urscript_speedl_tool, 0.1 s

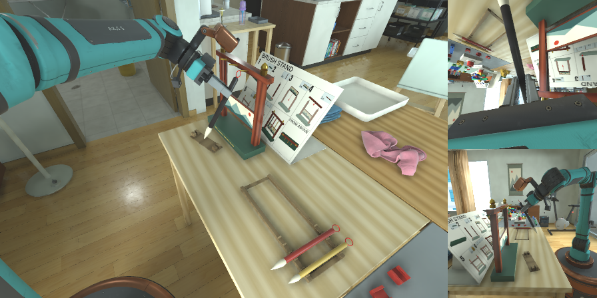R 8 295 579, 77 61 -19, 7 22 97, 14. Camera 571, 0 67 74, 100 1 0

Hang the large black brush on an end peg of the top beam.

speedl(in_tool([0.056, 0.172, -0.155, -0.14, -0.68, 0.29]), a=5)
rq_move(254)
